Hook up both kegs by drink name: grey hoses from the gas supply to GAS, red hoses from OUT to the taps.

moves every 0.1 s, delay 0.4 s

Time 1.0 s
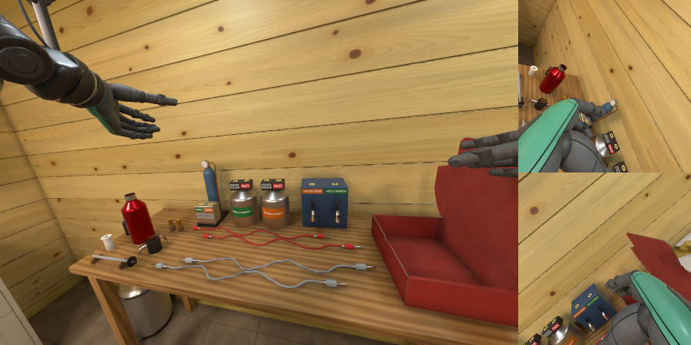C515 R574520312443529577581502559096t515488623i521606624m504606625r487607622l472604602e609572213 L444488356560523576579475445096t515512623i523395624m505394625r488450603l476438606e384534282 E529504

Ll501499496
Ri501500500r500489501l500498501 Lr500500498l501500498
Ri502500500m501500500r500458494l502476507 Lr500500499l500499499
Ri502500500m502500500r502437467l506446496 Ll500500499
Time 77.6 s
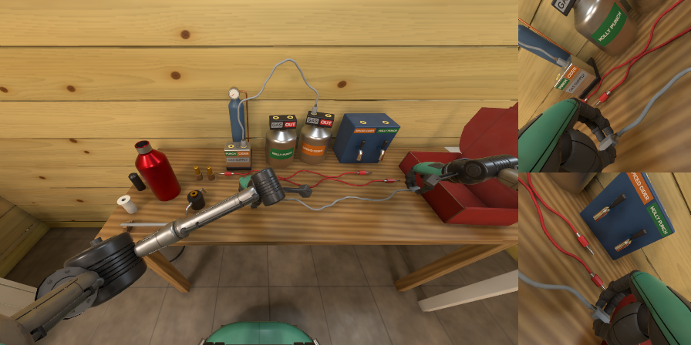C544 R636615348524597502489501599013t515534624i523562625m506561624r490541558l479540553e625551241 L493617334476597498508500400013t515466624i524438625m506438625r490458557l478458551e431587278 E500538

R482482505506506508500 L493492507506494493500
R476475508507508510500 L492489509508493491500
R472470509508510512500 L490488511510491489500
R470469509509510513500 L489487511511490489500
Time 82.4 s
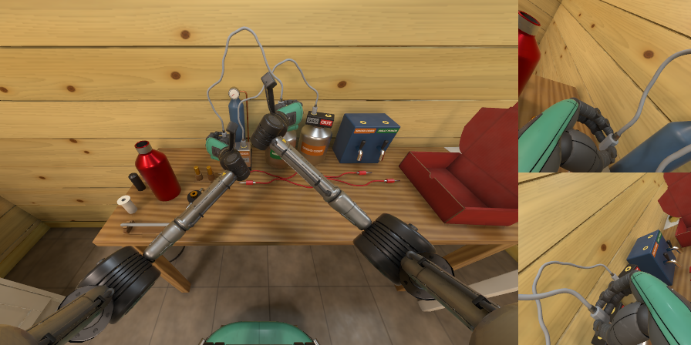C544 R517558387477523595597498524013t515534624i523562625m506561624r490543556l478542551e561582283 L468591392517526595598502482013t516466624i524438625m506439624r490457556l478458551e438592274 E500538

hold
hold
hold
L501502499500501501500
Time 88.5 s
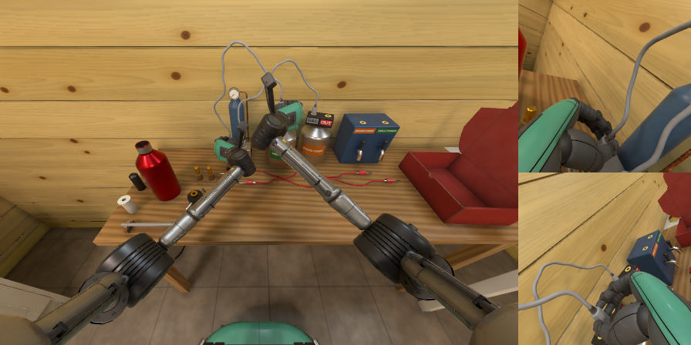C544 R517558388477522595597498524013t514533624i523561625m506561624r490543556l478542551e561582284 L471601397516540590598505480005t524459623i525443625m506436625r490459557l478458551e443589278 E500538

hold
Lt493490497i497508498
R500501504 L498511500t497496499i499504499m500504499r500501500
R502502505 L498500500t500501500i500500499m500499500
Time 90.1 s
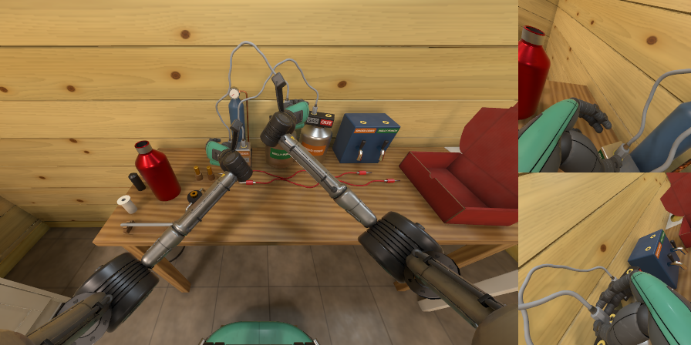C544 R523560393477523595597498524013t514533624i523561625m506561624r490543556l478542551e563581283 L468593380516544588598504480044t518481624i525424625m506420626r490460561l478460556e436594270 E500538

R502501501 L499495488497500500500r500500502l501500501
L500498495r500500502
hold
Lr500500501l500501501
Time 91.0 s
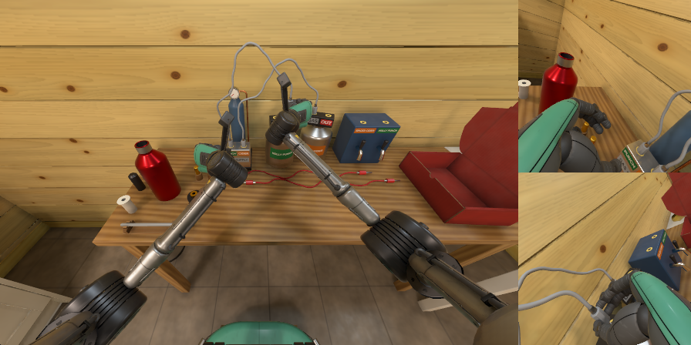C544 R526560395477523595597498524013t514533624i523561625m506561624r490543556l478542551e564580284 L467586362517553583598500480045t515483625i524423625m506423626r490460566l479461559e431598264 E500538

R481505519m500490496
R484506517500500501500e482486509
R490507511500500501500
R495507505
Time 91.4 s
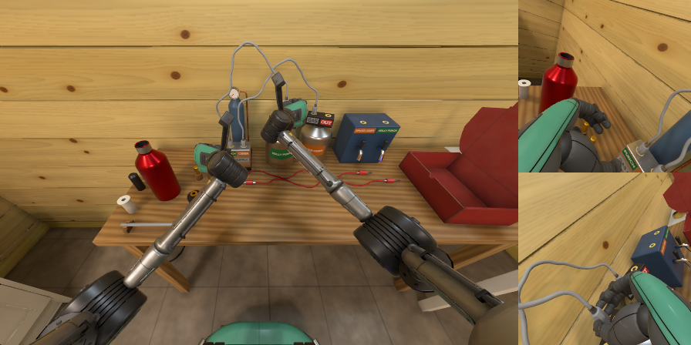C544 R521561401477522595597499524013t514533624i523561625m506561624r490543556l478542551e558577287 L467586363517553583598500480045t515483625i524423625m506423626r490460566l479461560e431598264 E500538

R498506501
hold
hold
hold
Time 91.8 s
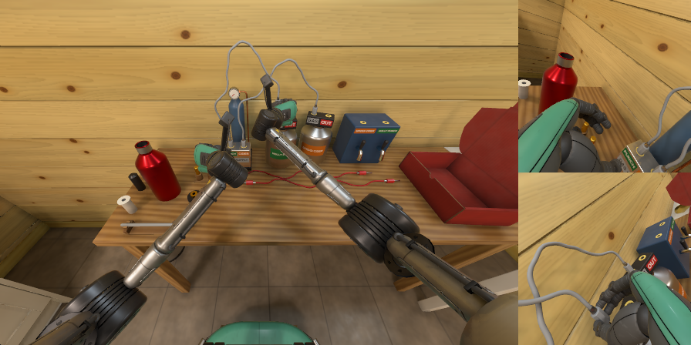C544 R517564406477522595597500523013t514533624i523561625m506561625r490543556l478542551e553574289 L467586363517553583598500480045t515483625i524423625m506423626r490460566l479461560e431598264 E500538

hold
R500501499499500501500
R500502499498500501500
R499503499
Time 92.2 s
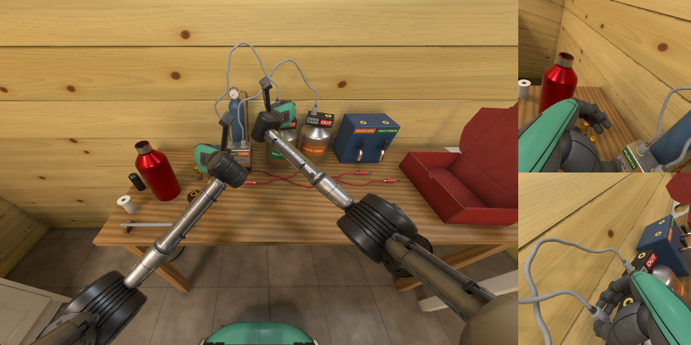C544 R516565406477522595597500523013t514533624i523561625m506561625r490543556l478542551e552574289 L467586363517553583598500480045t515483625i524423625m506423626r490460566l479461560e431598264 E500538

R499505500499500500500
R500506500
R500506500
hold
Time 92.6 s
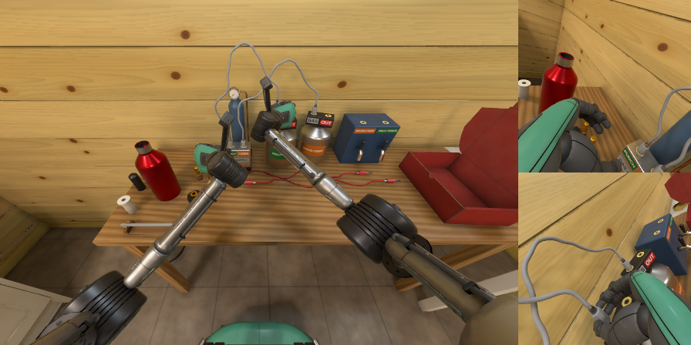C544 R516566406477523595597501523013t514533624i523561625m506561625r490543556l478542551e552574289 L467586363517553583598500480045t515483625i524423625m506423626r490460566l479461560e431598264 E500538

hold
hold
R500504499t503527489i498484494m499486494
R500509499t504528488i498484493m499485493
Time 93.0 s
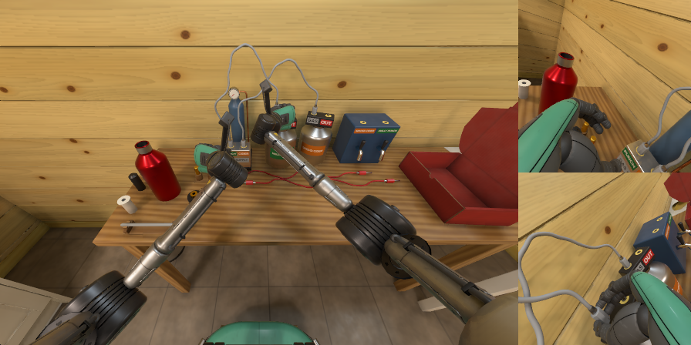C544 R516568406477524594597501523013t514533624i523561625m506561625r490543556l478542551e551574289 L467586363517553583598500480045t515483625i524423625m506423626r490460566l479461560e431598264 E500538

R500512500t504529488i498483493
R500513500
R500510500
hold
R499506501
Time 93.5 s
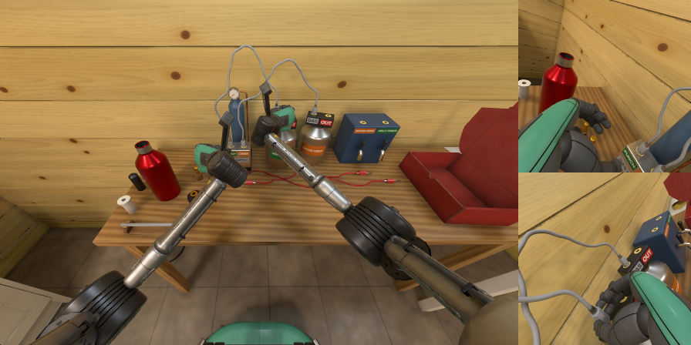C544 R516570406477523594597501523013t514534624i523561625m505561625r490543556l478542551e552575288 L467586363517553583598500480045t515483625i524423625m506423626r490460566l479461560e431598264 E500538

hold
hold
R500503500t501524490i497486495m500489495
R501500500t500509497i499495498m500496498
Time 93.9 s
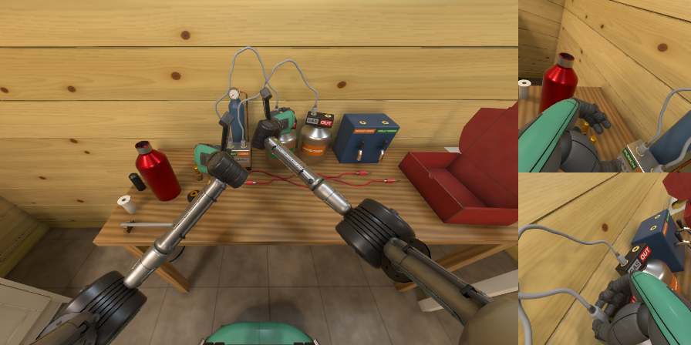C544 R516572406477523595597501523012t516533624i524561625m505560624r490543556l478542551e551576288 L467586363517553583598500480045t515483625i524423625m506423626r490460566l479461560e431598264 E500538

R501499500t500499500i500501500m500501500
R501498500499500500500t500499500i500501500m500501500
R500493501496500499500t500499500i500502500m500502500
R499487502492500498500t500499500i500502500m500502500
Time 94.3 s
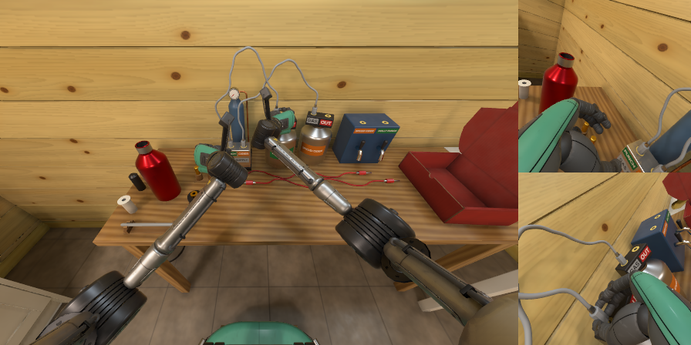C544 R516571405477524594597501523013t516533624i524561625m505560624r490543556l478542551e552576288 L467586363517553583598500480045t515483625i524423625m506423626r490460566l479461560e431598264 E500538

R499486502490500498500t500498500i500503500m500503500
R499490502490500498500i500501500
hold
R500498500498500499500t500498500r500499504l501498502
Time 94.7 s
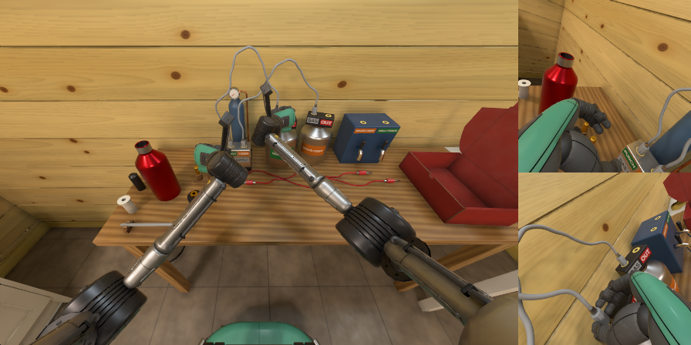C544 R516569406478530593597501523018t516531624i524563625m505563624r490543556l478542551e551574289 L467586363517553583598500480045t515483625i524423625m506423626r490460566l479461560e431598264 E500538

Ri500501500m501501501r500499503l501497503
Rr500498507l500498505
Rr500499504
Ri499501500l500500502
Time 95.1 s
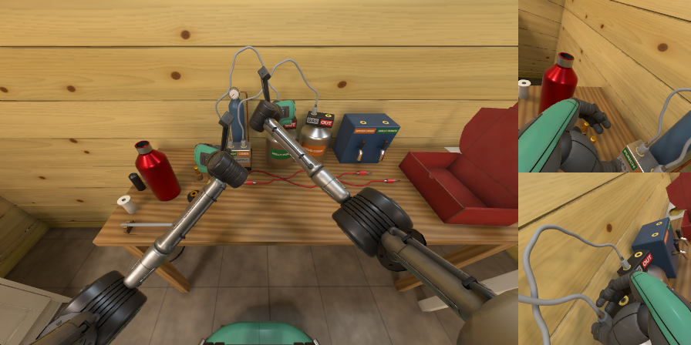C544 R516567406478538590597501523021t515529624i524565625m505565624r490543556l478541551e549571290 L467586363517553583598500480045t515483625i524423625m506423626r490460566l479461560e431598264 E500538

Rt500505500i499496500m500495500r500499504l501500504
R500500500i500496500
Rm500495500r500500503
Rt500504500i500496500m500499500
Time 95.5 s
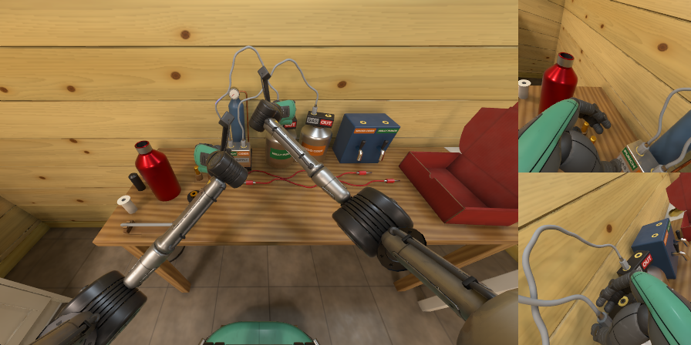C544 R516567406479538590597501523023t515528624i524566625m506566625r490541562l478539556e549571291 L467586363517553583598500480045t515483625i524423625m506423626r490460566l479461560e431598264 E500538

Rt499499500
Ri500496501
Ri500496501
Ri500495500
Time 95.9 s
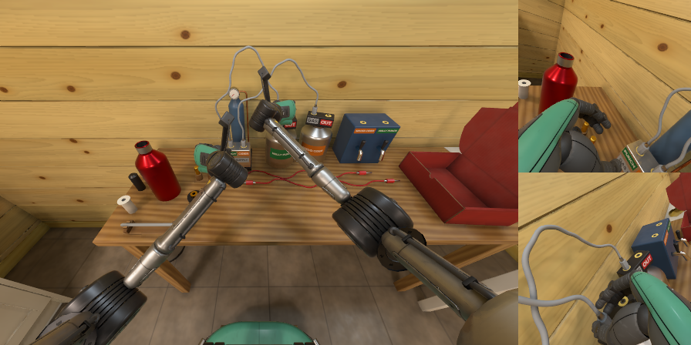C544 R516567406479538590597501523015t516532624i524561625m506562626r490540566l479539560e549571291 L467586363517553583598500480045t515483625i524423625m506423626r490460566l479461560e431598264 E500538

Ri500493500
Rt500504499i499497499m500498499
Rt501510498i499496498m500495498r500500498l500500498
Ri499496498r500500497l501500497
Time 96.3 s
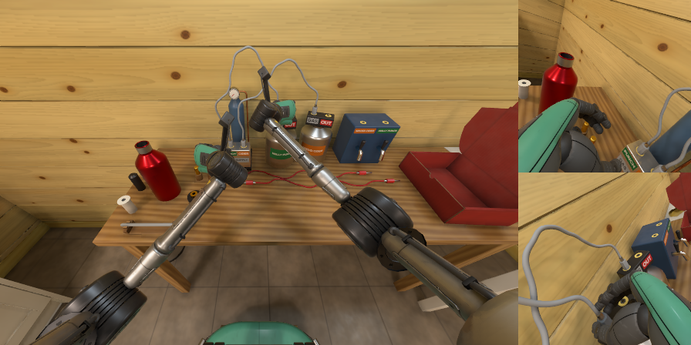C544 R516567406479538590597501523014t515530624i524556626m506562626r490540566l479539560e549571291 L467586363517553583598500480045t515483625i524423625m506423626r490460566l479461560e431598264 E500538

Rt501510498i499495498m500494499
Rt500511497i499494498m500494498r500500497l501501497
Rt499511497i498493498m500493498r500500497
Rt499511496l500500498
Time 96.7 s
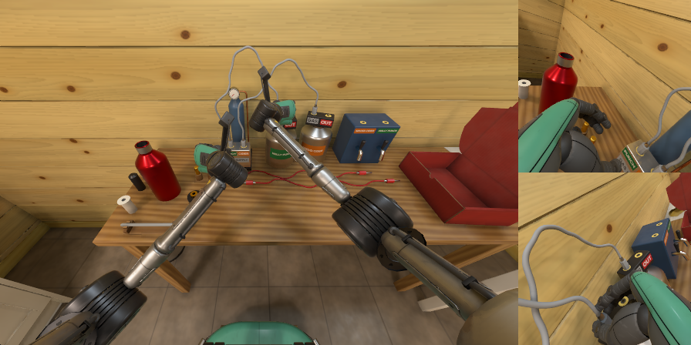C544 R516567406478538590597501523011t516533624i524554626m506561625r490540565l479539559e549571291 L467586363517553583598500480045t515483625i524423625m506423626r490460566l479461560e431598264 E500538

R500503499t499512496i498493497m499493497r500500497l500500498
R500508499m499492497l500500498
R500512500t499513496i498492497r500501497l500501498
R500517500t499515495i498491497m499491497l500501498e502503499
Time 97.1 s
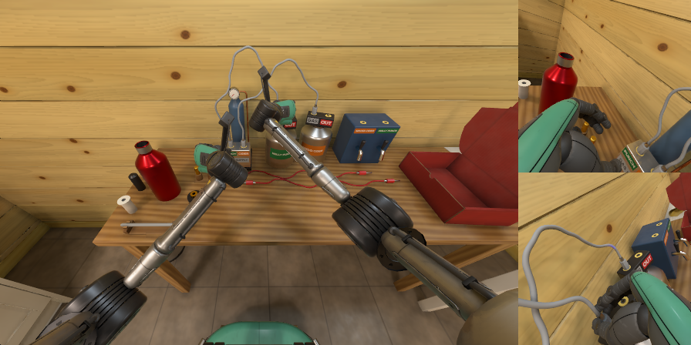C544 R516567406479538590597501523008t517535624i524553626m507560625r490540561l479540555e549571291 L467586363517553583598500480045t515483625i524423625m506423626r490460566l479461560e431598264 E500538

R500522500t498516494i498490496m499490496r500501498
R500524501r500501498l500501499
R500526501l500501499
R500525501
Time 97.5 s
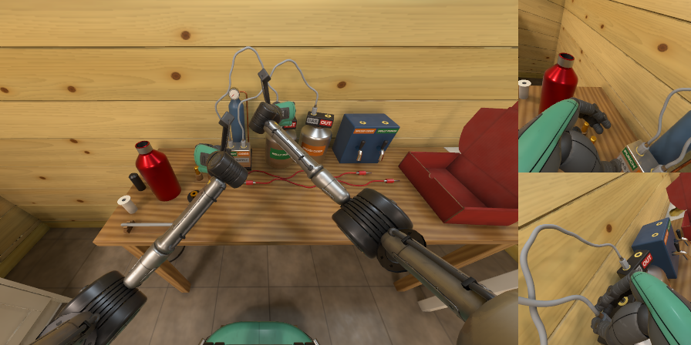C544 R516568407478537590597501523007t521535624i524555626m506560626r490541558l479540553e550571291 L467586363517553583598500480045t515483625i524423625m506423626r490460566l479461560e431598264 E500538

R499520499r499502499
R498520499
L499501502
hold
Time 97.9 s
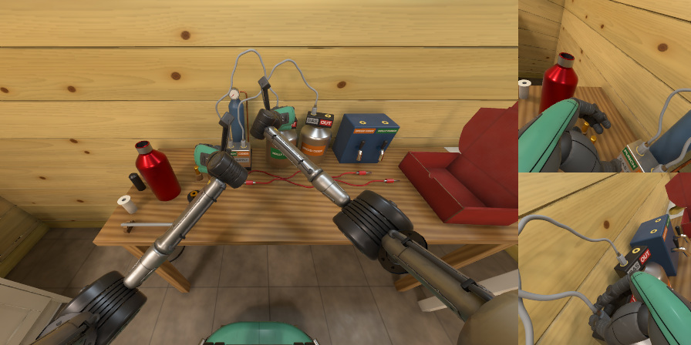C544 R517572407479536591597500523007t524537623i526556626m506561626r490542556l478542551e550572290 L467586363517553583598500480045t515483625i524423625m506423626r490460566l479461560e431598264 E500538

hold
hold
R497508498t496506499i497493498m500493498 L499500501
R497498498t500499500i500499500m500499500 L498500499499502501500
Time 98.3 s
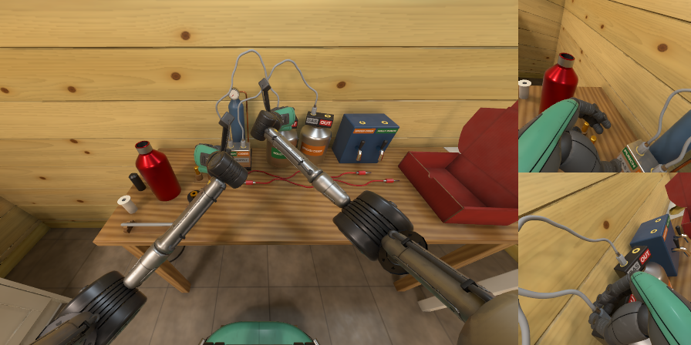C544 R517572407479536591597500523007t525538623i527558627m506563626r490543556l478542551e550572290 L467586363517553583598501480045t515483625i524423625m506423626r490460566l479461560e431598264 E500538

R497497498i500501500m500500499 L497500497497504503500
R496497496t500498500m500500499 L496499493497505504500
R498495491t500497500i499501499m500500499 L495498490496506505500
R501492484t500496500i499500499m500500499 L495499488495507506500
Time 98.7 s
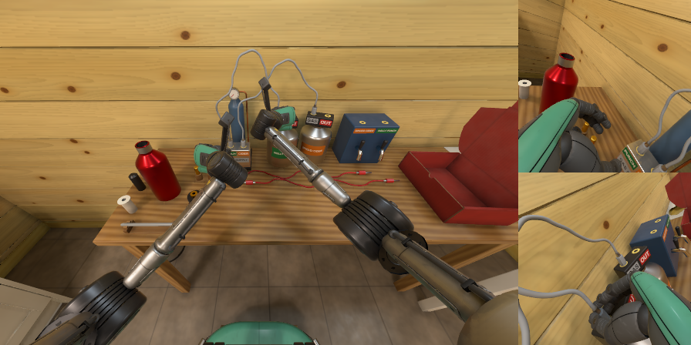C544 R517572407479537590597500523008t525539623i527559627m507564627r490543556l478542551e550572290 L467586362517553583598501479045t515483625i524423625m506423626r490460566l479461560e431598264 E500538

R505490474499499499500t496489501i498507497m499505498r500498504l501498502e519513492 L495499488495507507500
R511491465498498498500t493484502i497514498m500510499l501497503e527517488 L495500488494507507500
R518498461496496495500t492483501i498514498m500511499r500498507l500498505e535521483 L495500489494508507500
R524505460494493493500t494489501i498508500m500506500r500500504e540521479 L496500489494508507500
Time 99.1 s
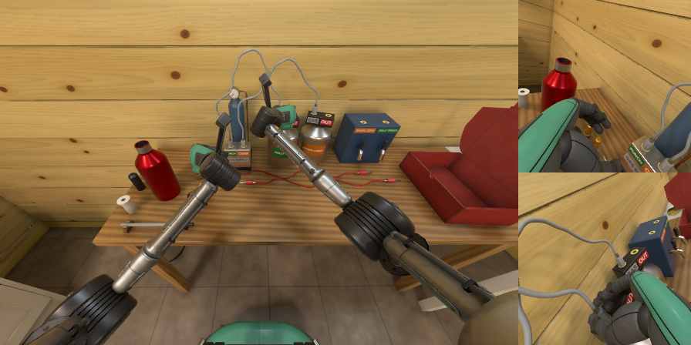C544 R517570403478538590597501523014t525536623i527563627m506566627r490543556l478542551e552574289 L465586358520560577595506470045t515483625i524423625m506423626r490460566l479461560e426598261 E500538

R527512460492491490500r500500504l500500503e544518476 L496500488495508507500
R527515461492490489500t498498500e546512474 L496499488495508507500
R527517462491489489500r500500502l501500502 L495500488494508507500
R527517463491489489500i500499500r500500502 L495500489494507507500
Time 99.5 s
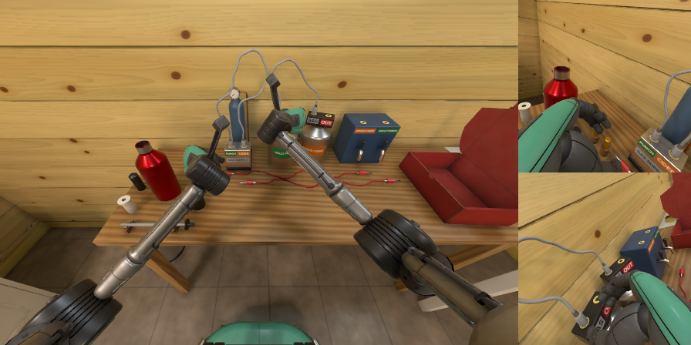C544 R522569390477543587596497527042t518520624i525576625m506577625r490541561l478539555e561580284 L463586354522567571591512460045t515483625i524423625m506423626r490460566l479461560e422597260 E500538

R527518463491489488500l501500502 L495500489494507507500
R527518463491490488500r500499501e544494469 L496499489494508507500e485493498
R527517463491490489500r500499501e544488468 L496499489495508507500e485492498
R527517464491490489500e543484467 L496499489495507507500e487494498
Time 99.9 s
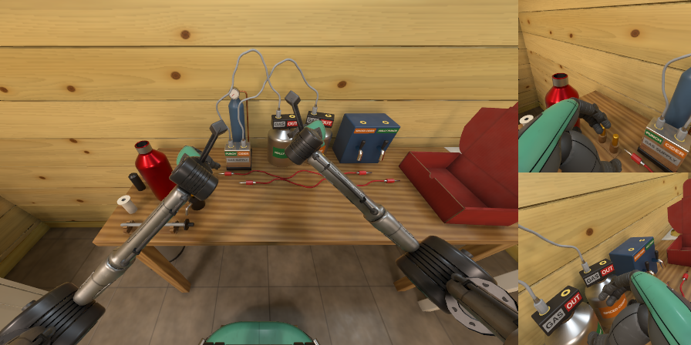C544 R533576373472557577590487542046t516516624i524578625m506577625r490541564l478539558e580586274 L462586349522575562584518449045t515483625i524423625m506423626r490460566l479461560e416596258 E500538

R525516465492490489500 L496501490495506506500
R522514469492491491500 L497500493496505504500
R516511477494493493500 L498500495497503503500
R511507485496496495500 L498500497499502502500
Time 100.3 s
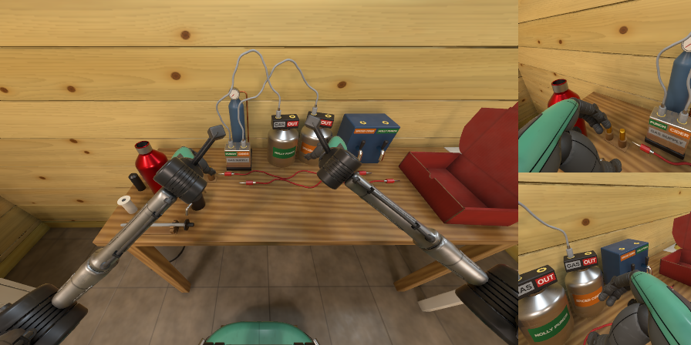C544 R546585355472572564578479558046t515516624i524577625m506577625r490540566l479539559e602582257 L459586343520582553575522438045t515483625i524423625m506423626r490460566l479461560e409593257 E500538

R505504493498498498500
hold
R500500500
hold
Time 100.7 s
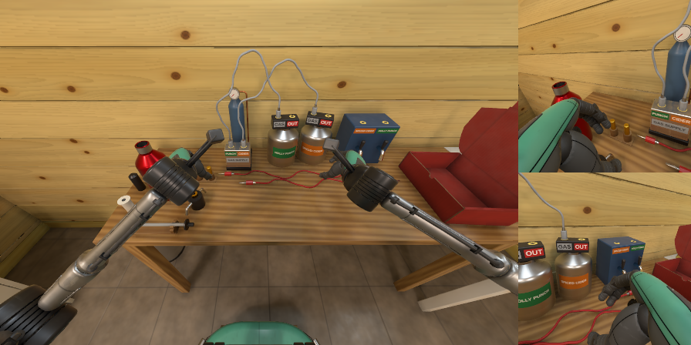C544 R553590345474579555570476567046t515516624i524577625m506577625r490540566l479539559e611576248 L458586341519586548571522433045t515483625i524423625m506423626r490460566l479461560e407592257 E500538

hold
B502494500
B505485500
B509473500
L505500501499500501500 B512463500
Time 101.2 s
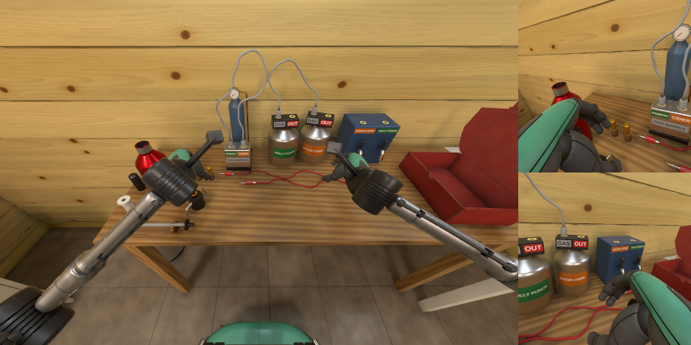C544 R554590344474580554569476568046t515516624i524577625m506577625r490540566l479539559e613574246 L458587340519586548570523433045t515483625i524423625m506423626r490460566l479461560e406591256 E500538

B515453500
B518446500
B520441500
B521438501
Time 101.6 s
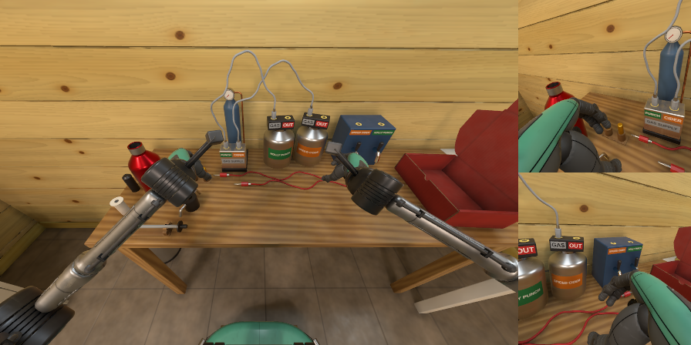C544 R554590344475580554569476568046t515516624i524577625m506577625r490540566l479539559e613575246 L459587341519585548570522433045t515483625i524423625m506423626r490460566l479461560e405592256 E500538

B521436501
L501499500 B521437500
B520439500
B518444500
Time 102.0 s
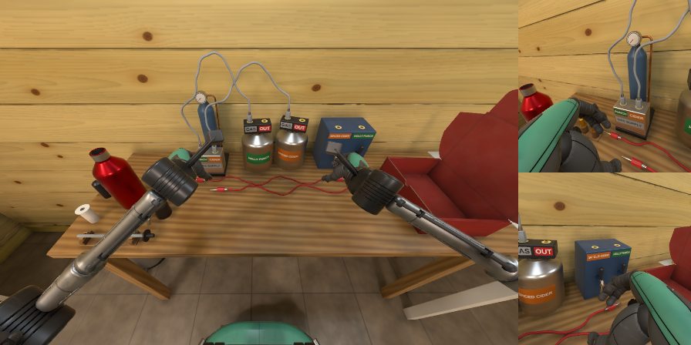C544 R554590344475580554569476568046t515516624i524577625m506577625r490540566l479539559e610574245 L458587340519586548570522432045t515483625i524423625m506423626r490460566l479461560e403591255 E500538

B516450500
B514459500
B511468500
R497499499500500499500 B507479500
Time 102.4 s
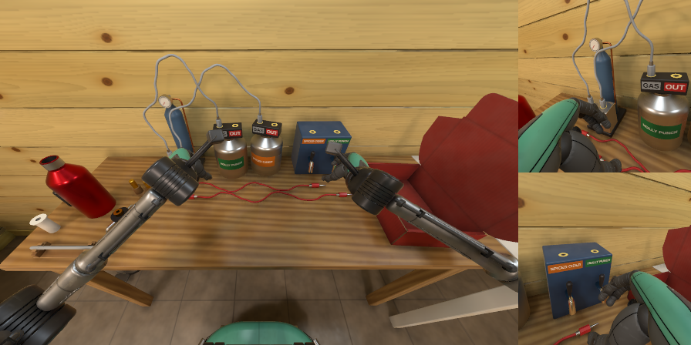C544 R553590344474580554569476568046t515516624i524577625m506577625r490540566l479539559e613574246 L458586340518586548570523432045t515483625i524423625m506423626r490460566l479461560e406591256 E500538

B503490500
hold
hold
hold
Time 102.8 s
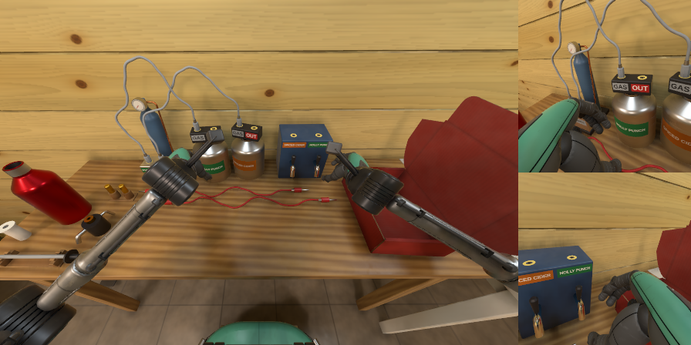C544 R553591343474580554569476568046t515516624i524577625m506577625r490540566l479539559e612574246 L458586340518586548570523432045t515483625i524423625m506423626r490460566l479461560e405591256 E500538

R501500501
hold
hold
hold
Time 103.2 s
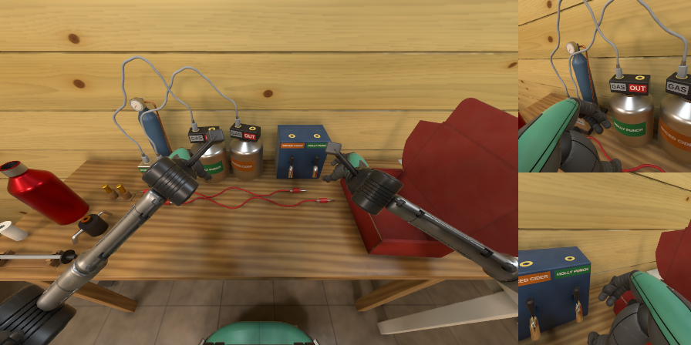C544 R554590344475581554569476568046t515516624i524577625m506577625r490540566l479539559e614575247 L458586340519586548570522432045t515483625i524423625m506423626r490460566l479461560e407592257 E500538

hold
R500500500499498498500 L496501500499502501500
R501502501497496496500 L491503501497504503500
R501503501495494494500 L484505502495506506500
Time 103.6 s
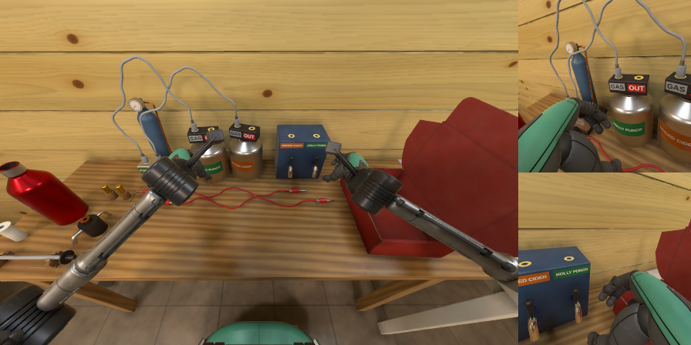C544 R554590344475581554569476568046t515516624i524577625m506577625r490540566l479539559e613575247 L458586340519586548570522432045t515483625i524423625m506423626r490460566l479461560e406591256 E500538

R501504501493492491500 L478508502494508508500
R501505501492491489500 L474510502493510509500
R501506501491490489500 L473511502492511510500
R502506501491489489500 L473510503492512510500e475479491
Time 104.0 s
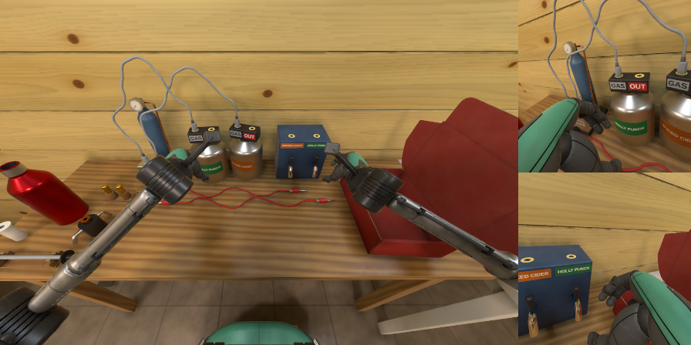C544 R554591344476583550565475572046t515516624i524577625m506577625r490540566l479539559e613574247 L456587341518588545567522429045t515483625i524423625m506423626r490460566l479461560e404591256 E500538

R502506502491489489500 L473510503492512510500
R501507502491490489500 L473510503492511510500
R501508502491490489500 L473510503492511510500
R501509502491489489500 L472511503492511510500
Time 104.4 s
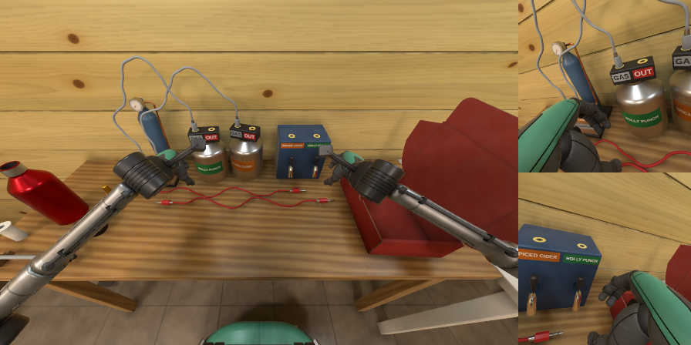C544 R555594344485592535549476584046t515516624i524577625m506577625r490540566l479539559e615571250 L443592341510595531550522416045t515483625i524423625m506423626r490460566l479461560e393583251 E500538

R501510501491489489500 L472511503492511510500
R500510502492490488500 L474512502492511510500
R500512502492490488500 L474513503492511510500
R501514502491490489500 L476517504492511510500
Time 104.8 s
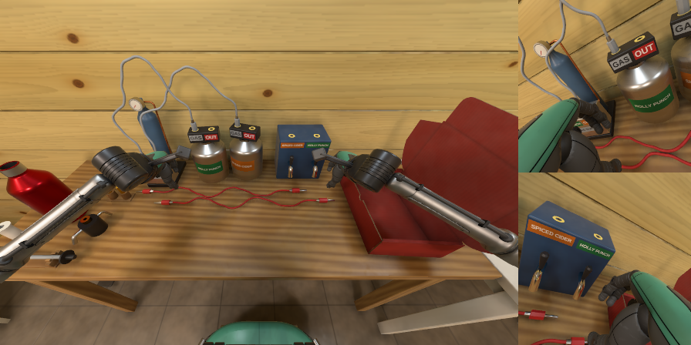C544 R556597344494597523533480592046t515516624i524577625m506577625r490540566l479539559e614570253 L433596342501598520535518408045t515483625i524423625m506423626r490460566l479461560e387577248 E500538

R501516503491490489500 L478521505492511510500
R500521504492490490500 L485528506492510509500
R499526505493491491500 L490532507494509508500
R500523504495494493500 L496528506496506505500
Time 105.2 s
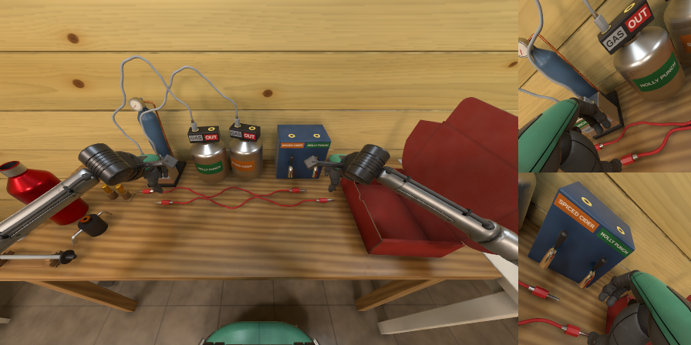C544 R557603344511599509514489598046t515516624i524577625m506577625r490540566l479539559e611570258 L419603343488599507515509402045t515483625i524423625m506423626r490460566l479461560e381569246 E500538

R500518503497497496500 L499519504498503503500
R500510501 L501509501
R500503500500499500500
hold
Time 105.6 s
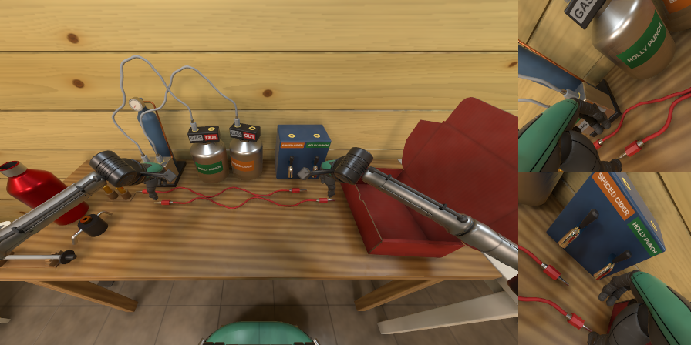C544 R557613346523597501501499600046t515516624i524577625m506577625r490540566l479539559e608572261 L414615345477597500502501400045t515483625i524423625m506423626r490460566l479461560e383570247 E500538

hold
R500507499t500503500i500497500m500497500e501498499 L500507499t500497500i500503500m500503500
R501515499500499500500t500505500i500495500m500495500 L500514498t500494500i500505500m500506500
R501519498i500495500m500495500 L501519498i500505500
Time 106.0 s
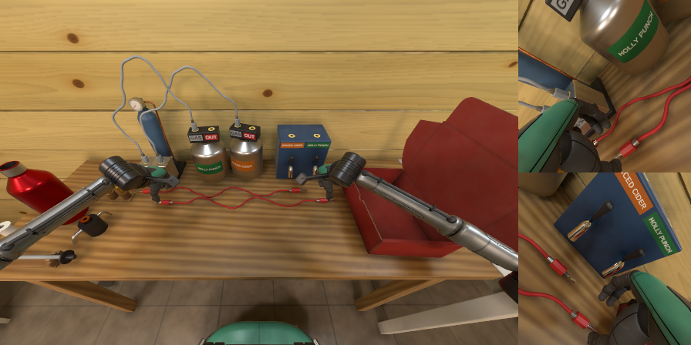C544 R557615346524597500499500600046t515516624i524577625m506577625r490540566l479539559e607572262 L414617345476597500501500400045t515483625i524423625m506423626r490460566l479461560e383572248 E500538

R501520498500499500500t499504500i500495500m500495500 L500520498t499495500i500505500m500506500
R500518499t499504500i500495500m500495500 L501518499t500499500i500501500m500501500
R500515499t500504500 L500515500t500494499i499503500m500504499r500500499l500500499
R500511500t500502500i500499500m500499500 L500511500t500497500i500503500m500502500r500500501l501500500
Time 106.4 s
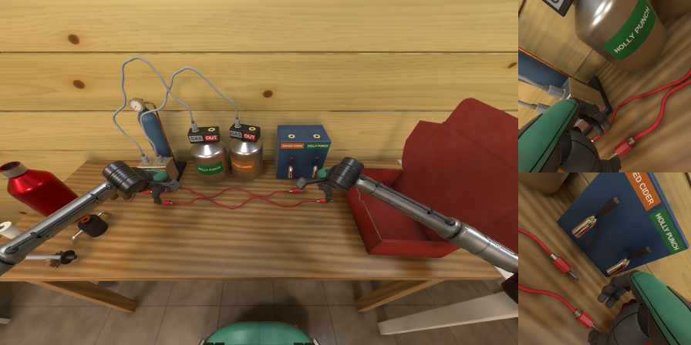C544 R557621346524597500498500600038t516520624i524573625m506573625r490540566l479539559e607573261 L414623345476597500501500400036t516478625i524428625m506428626r490460566l479461560e384573247 E500538

R500507500t501507499i499496499m500496499r500500498l500500499 L500507500t500494499i500503499m500503499r500500499l500500499
R500504500t500502500i500499500m500498500r500500499l500501500 Lt500501500i500501500m501500500r500500501l501500500
Ri500501500m501500500r500500501l500500501 L500503499t500501500m500499500
Rm500502500r500500501l500500501 Lm500499500
